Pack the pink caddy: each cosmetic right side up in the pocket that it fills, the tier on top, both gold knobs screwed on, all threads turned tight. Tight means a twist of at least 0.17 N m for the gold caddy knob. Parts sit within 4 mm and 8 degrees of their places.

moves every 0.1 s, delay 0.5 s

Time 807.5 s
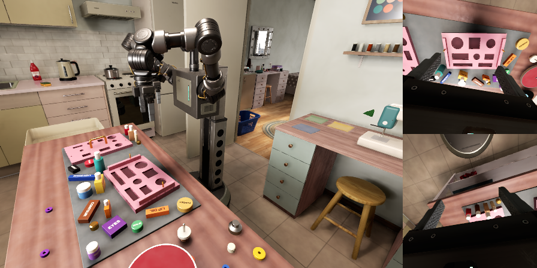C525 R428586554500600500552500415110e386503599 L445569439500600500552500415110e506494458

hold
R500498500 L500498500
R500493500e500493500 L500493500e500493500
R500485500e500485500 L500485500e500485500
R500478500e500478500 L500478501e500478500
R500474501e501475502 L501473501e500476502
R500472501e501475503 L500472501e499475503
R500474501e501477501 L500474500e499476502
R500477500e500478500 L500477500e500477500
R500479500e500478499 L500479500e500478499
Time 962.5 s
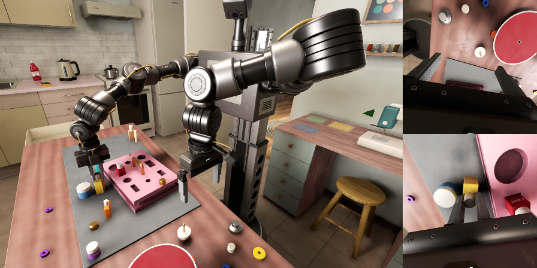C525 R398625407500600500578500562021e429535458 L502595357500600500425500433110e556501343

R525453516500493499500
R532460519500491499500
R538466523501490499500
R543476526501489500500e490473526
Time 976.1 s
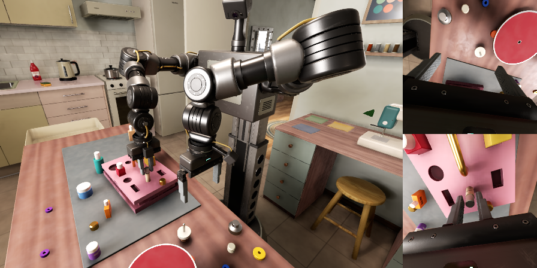C525 R449615405500600500576500565025e431520457 L502595357500600500425500433110e556502343

R484481532
R478487545
R475491552e467487544
R474494554
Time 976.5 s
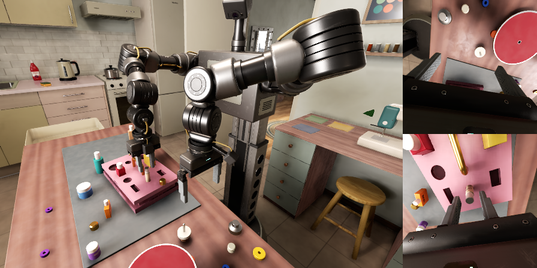C525 R449609406500600500576500565038e430515459 L502595357500600500425500433110e556502343

R475496554
R475498554
R475499554
R474500554e480496554
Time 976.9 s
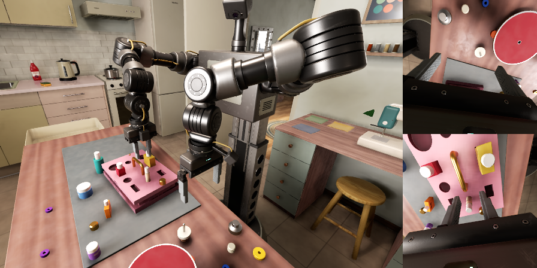C525 R443604419499600500576501565038e422511468 L502595357500600500425500433110e556502343

R474500554
R474501554
R474501554
R474503554
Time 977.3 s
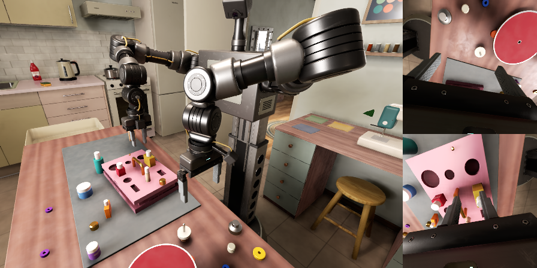C525 R433602440500600500576501565038e410508488 L502595357500600500425500433110e556501343

R474503554e496505561
R475504554e500505560
R475504553e504505558
R475506554
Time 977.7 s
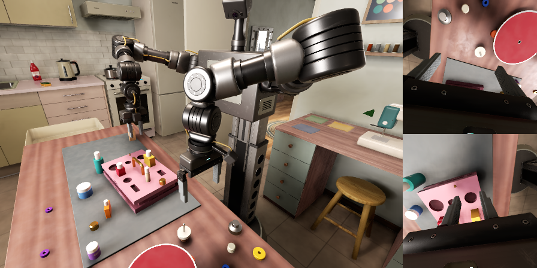C525 R421603465500600500576500565038e402508517 L502595357500600500425500433110e556501343

R475506553
R474507554
R474508554
R475510552
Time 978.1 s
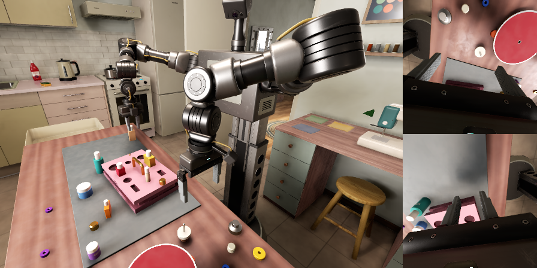C525 R412604484500600500576500565038e402509535 L502595357500600500425500433110e556501343

R476513552
R478515547e517514534
R481517540
R486516528
